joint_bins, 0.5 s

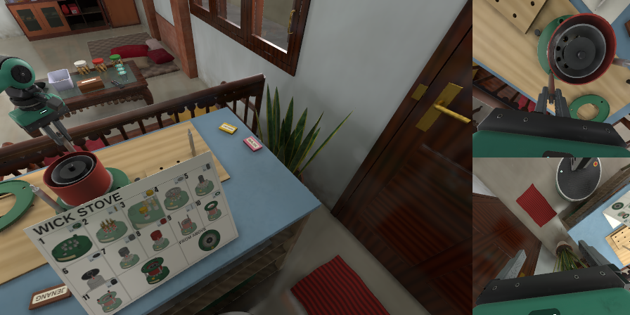R joints 164 71 -126 110 -57 115 -141, 389 -426 543, 0 0 -100, 0 100 0, 110. L joints 107 65 -114 82 98 -82 75, 618 527 241, 1 0 -100, -87 49 -1, 15. Torso joints 687. Base. Head 0 47. Camera 134 0 678, 68 0 -73, 0 -100 0

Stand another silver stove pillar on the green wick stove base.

128 128 128 128 128 128 128 255 119 128 127 129 124 137 129 0 128 128 128 128 128 128
